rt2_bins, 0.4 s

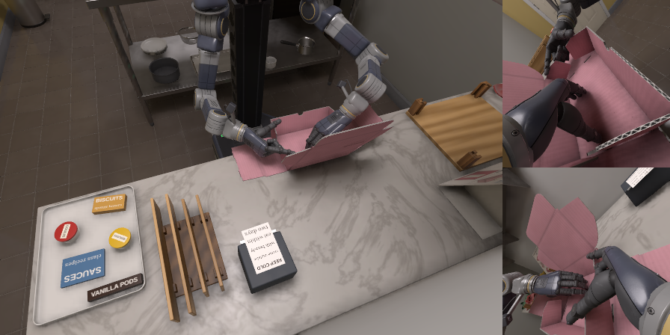R 550 -101 903, 8 99 -6, 99 -9 -12, 84, tips 17 -26 117, 22 107 124, 5 41 64, -9 38 59, -21 38 54. L 558 45 835, 15 -2 -99, 2 100 -1, 92, tips 13 7 124, 20 -100 126, 4 -100 125, -13 -100 122, -28 -100 105. Base. Camera 1029 -406 1567, -52 20 -83, 33 94 3

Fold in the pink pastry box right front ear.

0 118 129 126 128 128 128 30 128 128 128 127 127 129 128 128 128 128 128 128 128 128 128 128 128 128 128 128 128 52 128 128 128 128 128 128 128 128 128 128 128 128 128 128 128 128 128 128
